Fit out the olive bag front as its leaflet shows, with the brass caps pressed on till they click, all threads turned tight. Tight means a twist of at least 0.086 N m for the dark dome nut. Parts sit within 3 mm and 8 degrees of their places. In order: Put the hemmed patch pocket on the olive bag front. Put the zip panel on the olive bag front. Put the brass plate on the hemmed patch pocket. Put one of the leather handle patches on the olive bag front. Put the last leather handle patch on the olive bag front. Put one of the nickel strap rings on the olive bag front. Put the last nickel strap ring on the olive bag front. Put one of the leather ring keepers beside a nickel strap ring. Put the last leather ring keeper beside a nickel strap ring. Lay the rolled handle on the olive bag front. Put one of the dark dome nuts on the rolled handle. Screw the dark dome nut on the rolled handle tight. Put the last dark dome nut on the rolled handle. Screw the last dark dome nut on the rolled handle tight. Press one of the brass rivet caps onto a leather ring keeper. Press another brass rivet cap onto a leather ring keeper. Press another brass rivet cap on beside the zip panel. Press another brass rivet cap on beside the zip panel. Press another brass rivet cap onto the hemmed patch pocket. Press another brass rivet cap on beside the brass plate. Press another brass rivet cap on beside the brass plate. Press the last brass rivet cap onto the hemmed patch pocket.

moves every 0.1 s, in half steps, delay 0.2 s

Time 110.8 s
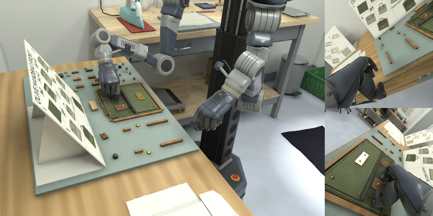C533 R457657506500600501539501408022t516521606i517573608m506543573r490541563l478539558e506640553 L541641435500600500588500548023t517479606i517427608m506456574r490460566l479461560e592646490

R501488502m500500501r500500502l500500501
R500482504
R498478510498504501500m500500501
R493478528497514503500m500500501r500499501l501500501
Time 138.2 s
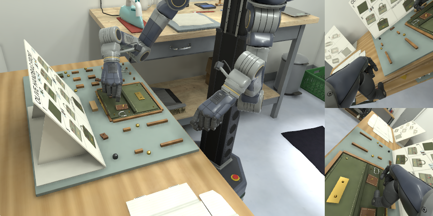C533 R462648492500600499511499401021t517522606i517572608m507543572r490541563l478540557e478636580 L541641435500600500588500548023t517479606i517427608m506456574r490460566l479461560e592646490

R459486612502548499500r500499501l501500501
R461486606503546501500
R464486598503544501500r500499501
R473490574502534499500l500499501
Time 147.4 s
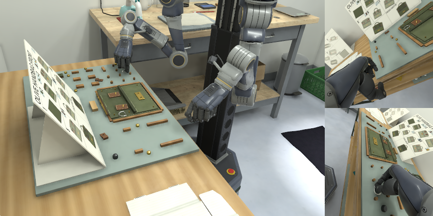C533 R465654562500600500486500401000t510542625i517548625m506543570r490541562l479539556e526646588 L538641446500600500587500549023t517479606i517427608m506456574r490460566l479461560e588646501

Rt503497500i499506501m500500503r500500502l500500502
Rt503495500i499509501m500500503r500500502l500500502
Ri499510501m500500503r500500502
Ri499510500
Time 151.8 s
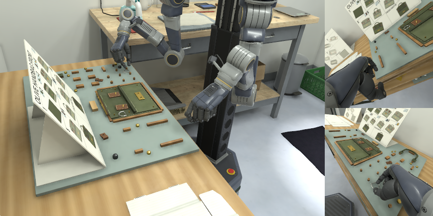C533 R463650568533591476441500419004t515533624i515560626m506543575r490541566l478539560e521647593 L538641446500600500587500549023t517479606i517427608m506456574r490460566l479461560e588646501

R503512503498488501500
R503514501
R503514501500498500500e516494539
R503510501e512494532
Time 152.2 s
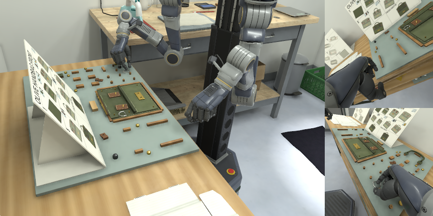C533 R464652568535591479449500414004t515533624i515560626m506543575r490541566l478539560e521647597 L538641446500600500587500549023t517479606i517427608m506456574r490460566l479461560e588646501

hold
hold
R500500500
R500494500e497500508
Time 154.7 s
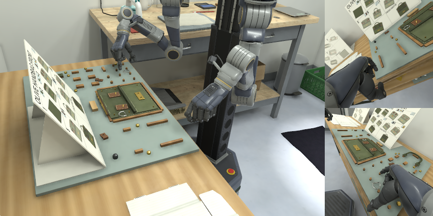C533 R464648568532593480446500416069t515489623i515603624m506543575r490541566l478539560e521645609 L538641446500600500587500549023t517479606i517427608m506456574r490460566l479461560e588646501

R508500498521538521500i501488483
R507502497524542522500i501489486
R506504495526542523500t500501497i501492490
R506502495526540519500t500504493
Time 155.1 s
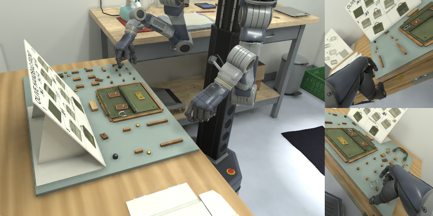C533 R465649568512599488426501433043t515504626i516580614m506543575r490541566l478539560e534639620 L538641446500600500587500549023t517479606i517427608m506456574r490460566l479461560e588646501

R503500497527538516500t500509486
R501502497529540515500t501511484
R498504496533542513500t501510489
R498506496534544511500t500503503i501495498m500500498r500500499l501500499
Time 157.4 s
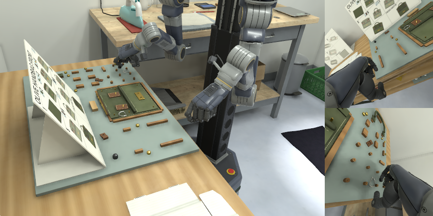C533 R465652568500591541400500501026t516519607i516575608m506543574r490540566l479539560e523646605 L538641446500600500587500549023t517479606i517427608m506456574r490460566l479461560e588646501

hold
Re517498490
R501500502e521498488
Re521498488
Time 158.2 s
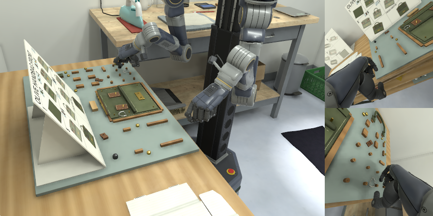C533 R465652568500591541400500500026t516519607i516575608m506543574r490540566l479539560e530645600 L538641446500600500587500549023t517479606i517427608m506456574r490460566l479461560e588646501

Re535492475
Re539488471
Re544484466
Re550478461
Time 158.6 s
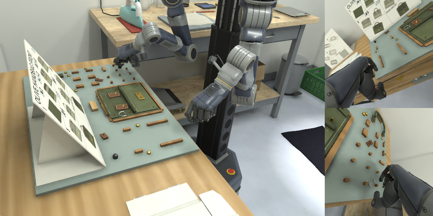C533 R465652568500591541400500501026t516519607i516575608m506543574r490540566l479539560e537644596 L538641446500600500587500549023t517479606i517427608m506456574r490460566l479461560e588646501

Re552474456
Re552468451
R501494502e536476459
R501482502e509492476
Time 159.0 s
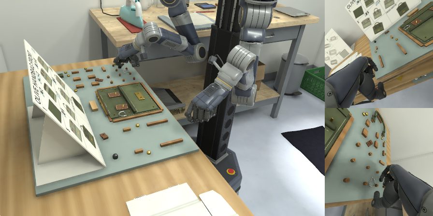C533 R465652568500591541400500501026t516519607i516575608m506543574r490540566l479539560e548639587 L538641446500600500587500549023t517479606i517427608m506456574r490460566l479461560e588646501

R499474503e490504487
R499472503
R502478504
hold
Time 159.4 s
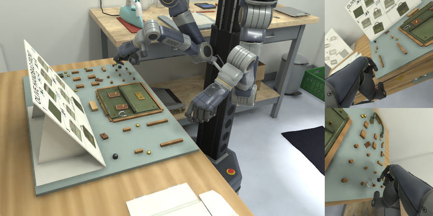C533 R465649567500591541400500500026t516519607i516575608m506543574r490540566l479539560e551637581 L538641446500600500587500549023t517479606i517427608m506456574r490460566l479461560e588646501

R501498502
hold
hold
Rt501500501i500501502
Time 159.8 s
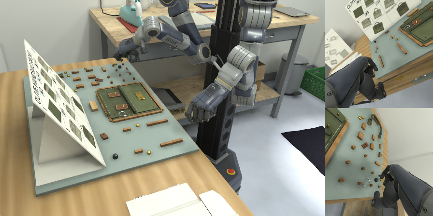C533 R465646568500591541400500500026t516519607i516575608m506543574r490540566l479539560e549637580 L538641446500600500587500549023t517479606i517427608m506456574r490460566l479461560e588646501

Rt501496508i498507510
Rt501486515i498519516
Rt499475516i499524514
Rt499474509i501519507
Rt500482501
Rt499493498i501505499
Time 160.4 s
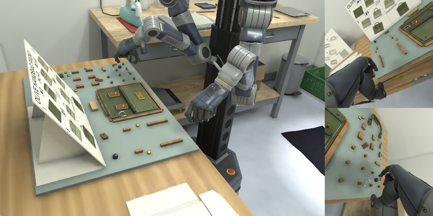C533 R465646568500591541400500500048t517505622i514594624m506543574r490540566l479539560e549637580 L538641446500600500587500549023t517479606i517427608m506456574r490460566l479461560e588646501

hold
hold
Rt499499500
Re506496493
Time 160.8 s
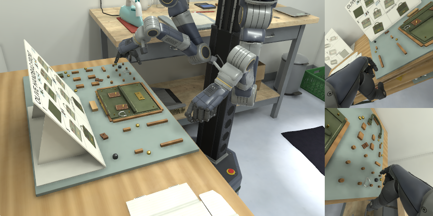C533 R465646568500591541400500500070t516489623i515604624m506543574r490540566l479539560e549637580 L538641446500600500587500549023t517479606i517427608m506456574r490460566l479461560e588646501

Re522482476
Re532470465
Re535466462
Re533464462
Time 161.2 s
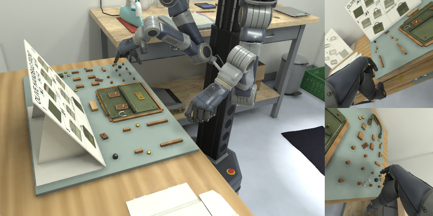C533 R465646568500591541400500500072t515487623i515605624m506543574r490540566l479539560e552636577 L538641446500600500587500549023t517479606i517427608m506456574r490460566l479461560e588646501

R501500502500498500500t500506501i499494501e530466469
R501500502496490500500t500512501i499488501e521480493
R499500503489480501500i500488501
R499502503481468498500t500513500i500492499
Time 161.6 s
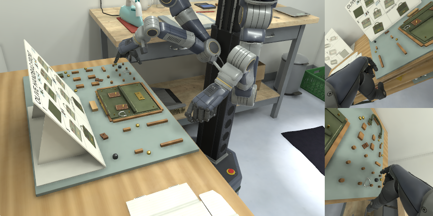C533 R465646567500591541400500500071t515488623i515605624m506543574r490540566l479539560e559628569 L538641446500600500587500549023t517479606i517427608m506456574r490460566l479461560e588646501

R499502503476458496500t500513500i500491499
R497500503473454495500t500514500i500489500
R496498502474456492500t500513500i500487500
R496498500482468495500t500512500i500487500
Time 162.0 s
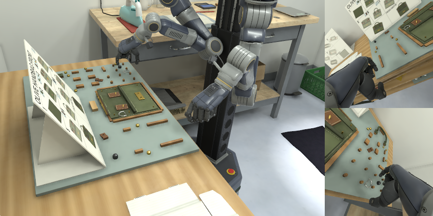C533 R464646567495595531402501481050t515502624i515590625m506543574r490540566l479539560e561628574 L538641446500600500587500549023t517479606i517427608m506456574r490460566l479461560e588646501

Rt500510500i500488500
Rt500509500i500488500
Rt500508500i500488500
Rt500509500i500495500
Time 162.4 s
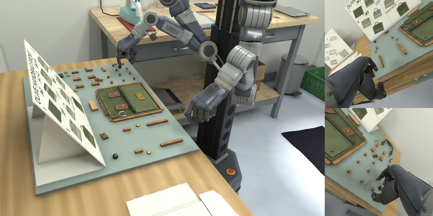C533 R463646567492599514411500455024t515520624i515573625m506543574r490540566l479539560e556632576 L538641446500600500587500549023t517479606i517427608m506456574r490460566l479461560e588646501

Rt500509500i500494500
Rt501502499i501495499l500500499
Rt501510497i502485496m500500497r500500497l500500498
Rt500502500i500499500m499500500r499500500l500500499
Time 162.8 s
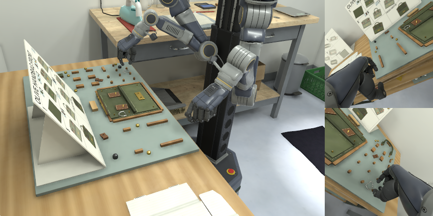C533 R463646567493599514411500455009t515530624i515564626m506543574r490540566l479539560e556632575 L538641446500600500587500549023t517479606i517427608m506456574r490460566l479461560e588646501

R501498502499498498500t500508498i501494498m500500499r500500499
Rt501515495i502488495m500500498r500501498l500501498
R501500502t500499500i500501500m500500501r500500501l500500501
Rt500494503i499509503
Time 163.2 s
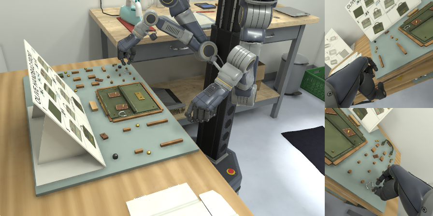C533 R463646566493599514411500455000t515535623i516556624m506543573r490540565l479539559e556632575 L538641446500600500587500549023t517479606i517427608m506456574r490460566l479461560e588646501

Rr500500502
hold
Rt500499500
R499500503495492498500
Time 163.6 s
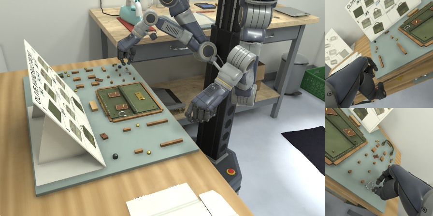C533 R464646566493599514411500455002t515534624i516559625m506544574r490540566l478539560e556632575 L538641446500600500587500549023t517479606i517427608m506456574r490460566l479461560e588646501

R498500501489480494500
R494502501484466490500
R493502499479452483500
R491502500477446480500
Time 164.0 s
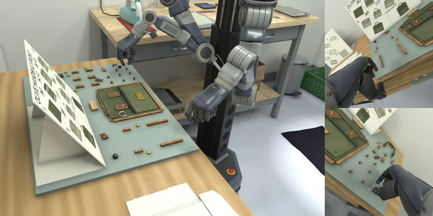C533 R463646566494599511413500450004t515533624i516560626m506544574r490540566l478539560e552635575 L538641446500600500587500549023t517479606i517427608m506456574r490460566l479461560e588646501

R492502502479448479500
R495500504485462483500
R497500503492478488500
R500500500494484492500
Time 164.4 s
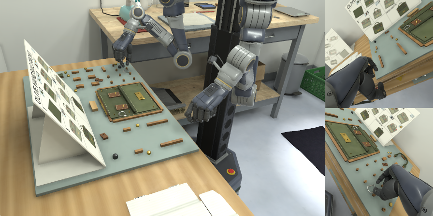C533 R462647565508600495440500420004t515533624i516560626m506544574r490540566l478539560e528646585 L538641446500600500587500549023t517479606i517427608m506456574r490460566l479461560e588646501

R499500498494484492500
R498500501496486491500
R495498498495486494500
R495498498495484494500e475498545
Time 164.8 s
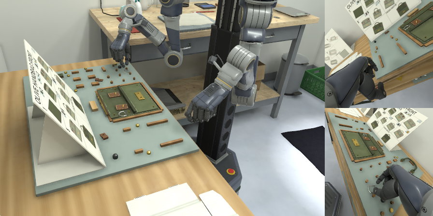C533 R462647565516598491453500412004t515533624i516560626m506544574r490540566l478539560e519647592 L538641446500600500587500549023t517479606i517427608m506456574r490460566l479461560e588646501

R497502499494474487500e458492586
R498508501494458477500
R496506500494458474500
R494500496496468482500
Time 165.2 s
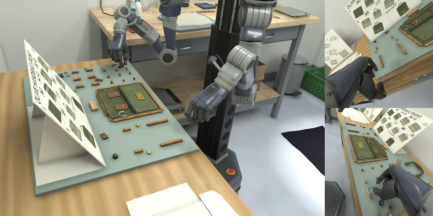C533 R461647564524597491467500406004t515533624i516560626m506544574r490540566l478539560e512646603 L538641446500600500587500549023t517479606i517427608m506456574r490460566l479461560e588646501

R497500497498480490500e466484527
R501498497
hold
hold
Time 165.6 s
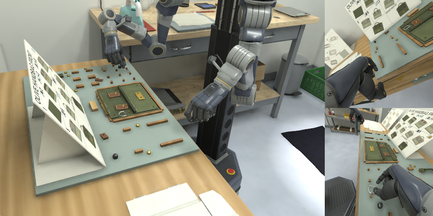C533 R460648564540592497491501400004t515533624i516560626m506544574r490540566l478539560e499642616 L537641446500600500587500549023t517479606i517427608m506456574r490460566l479461560e588646501

R501502502
R504506500498498501500
R510510498497494499500
R512516497499490498500
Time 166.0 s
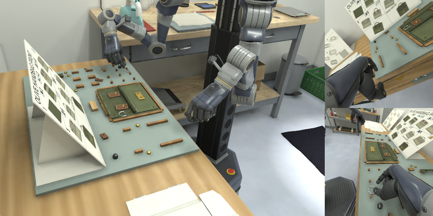C533 R460648564540592497492500400004t515533624i516560626m506544574r490540566l478539560e499642616 L538641446500600500587500549023t517479606i517427608m506456574r490460566l479461560e588646502

R511520495500490500500
R509520496
R504516500500498500500
R503512501
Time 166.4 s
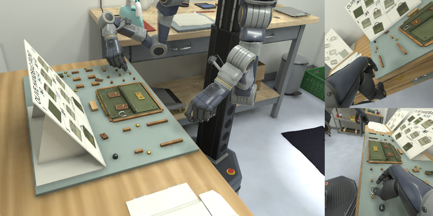C533 R462651563541591499498499400004t515533624i516560626m506544574r490540566l478539560e500643614 L538641446500600500587500549023t517479606i517427608m506456574r490460566l479461560e588646502

R503508501
R503506501
hold
Rt499499501i499500500
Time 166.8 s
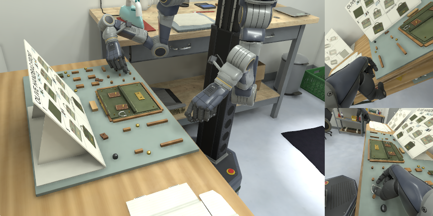C533 R463654563541591499499500400003t516534624i516560626m506544574r490540566l478539560e502643613 L538641446500600500587500549023t517479606i517427608m506456574r490460566l479461560e588645502

hold
Rt499494501i499505500
R502500499t499484500i499515499
R503494501t498479500i499516500
R503484503499502503500t499479499i500511500
R503476505500506504500t499483499i500503500
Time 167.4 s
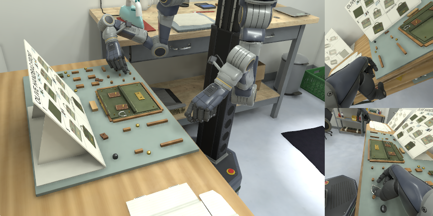C533 R463654562541591499499500400014t515527624i515568625m506544574r490540566l478539560e501643613 L538641446500600500587500549023t517479606i517427608m506456574r490460566l479461560e588646502

R503476507502520510500t499486500
R503482507501532517500t500492500
R506490504505544524500t501503501
R508496503509554529500t501508501
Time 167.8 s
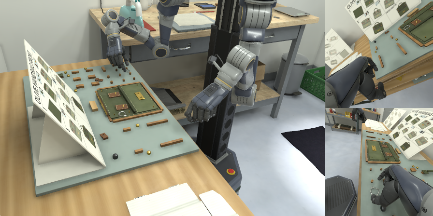C533 R463649563535594496488500401034t514510624i515575625m506544574r490540566l478539560e503644612 L538641446500600500587500549023t517479606i517427608m506456574r490460566l479461560e588646501

R507496501511558528500e597502347
R507496501514558526500t500505500e601478367
R511500504520556524500e618458399
R510500507522558523500e632436419
